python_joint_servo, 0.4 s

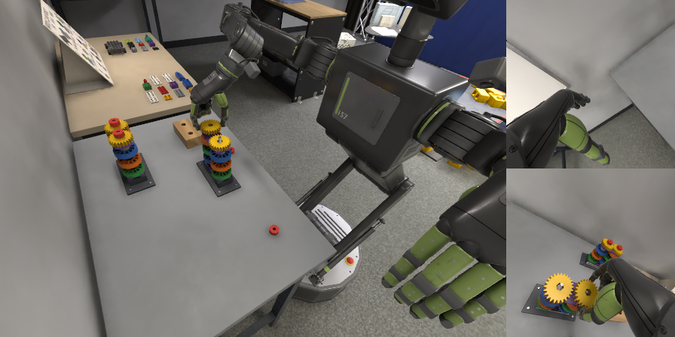R joints 110 55 -93 124 -109 86 -97, 459 -196 179, 2 7 -100, 98 -22 0, 35, tips 15 11 124, 15 78 125, 6 44 66, -10 40 60, -20 38 54. L joints 117 71 -74 112 89 -97 40, 417 326 309, 0 0 -100, -100 0 0, 96, tips 15 12 123, 21 -106 124, 4 -106 125, -13 -107 122, -28 -104 102. Torso joints 337. Base. Camera 669 310 565, -42 -57 -71, -84 53 7
right.servo_j([1.918, 0.954, -1.617, 2.156, -1.907, 1.502, -1.691])
right.gripper.move(0.035)
right.move_thumb(0.015, 0.011, 0.124)
right.move_index(0.015, 0.078, 0.125)
right.move_middle(0.006, 0.044, 0.066)
right.move_ring(-0.010, 0.040, 0.060)
right.move_little(-0.020, 0.038, 0.054)
left.servo_j([2.042, 1.239, -1.296, 1.948, 1.562, -1.695, 0.701])
left.gripper.move(0.096)
left.move_thumb(0.015, 0.012, 0.123)
left.move_index(0.021, -0.106, 0.124)
left.move_middle(0.004, -0.106, 0.125)
left.move_ring(-0.013, -0.107, 0.122)
left.move_little(-0.028, -0.104, 0.102)
torso.move(0.337)
base.move(0.000, 0.000, 0.000)

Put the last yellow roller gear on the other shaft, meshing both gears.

right.servo_j([1.904, 0.951, -1.623, 2.160, -1.921, 1.491, -1.688])
right.gripper.move(0.020)
right.move_thumb(0.015, 0.019, 0.124)
right.move_index(0.016, 0.069, 0.124)
right.move_middle(0.006, 0.044, 0.067)
right.move_little(-0.020, 0.039, 0.054)
